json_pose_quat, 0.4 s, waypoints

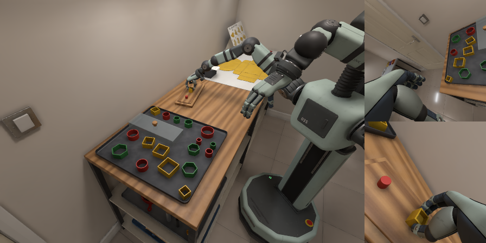R 433 -682 904, -1 -1 -100, 76 -64 0, 23, tips 13 21 104, 20 57 105, 5 56 105, -9 36 47. L 519 40 1224, 0 0 -100, -100 0 0, 81, tips 13 10 103, 18 -89 104, 3 -89 105, -11 -90 102. Base. Camera 895 395 1547, -27 -73 -63, -94 35 0
{"right": {"position": [0.433, -0.682, 0.904], "rotation": [0.005, 0.907, 0.421, -0.006], "gripper": 0.023, "thumb": [0.013, 0.021, 0.104], "index": [0.020, 0.057, 0.105], "middle": [0.005, 0.056, 0.105], "ring": [-0.009, 0.036, 0.047]}, "left": {"position": [0.519, 0.040, 1.224], "rotation": [0.000, -0.707, 0.707, 0.001], "gripper": 0.081, "thumb": [0.013, 0.010, 0.103], "index": [0.018, -0.089, 0.104], "middle": [0.003, -0.089, 0.105], "ring": [-0.011, -0.090, 0.102]}, "base": [0.000, 0.000, 0.000]}

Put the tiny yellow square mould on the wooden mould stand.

{"right": {"position": [0.433, -0.683, 0.905], "gripper": 0.026, "thumb": [0.013, 0.019, 0.105], "index": [0.020, 0.058, 0.105], "middle": [0.005, 0.058, 0.106], "ring": [-0.009, 0.035, 0.047]}}
